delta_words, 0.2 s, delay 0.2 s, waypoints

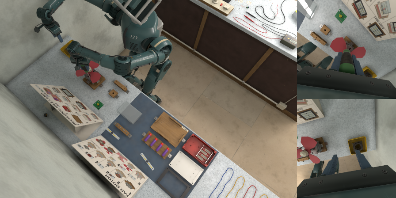R -604 1132 934, 0 100 -1, -76 1 65, 56. L -410 1170 724, 1 100 0, -98 1 19, 29. Base. Camera 1422, 0 92 40, 100 0 0

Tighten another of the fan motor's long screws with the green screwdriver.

R up 1 ccw 1 L down 4 ccw 8 close 28 B500500500
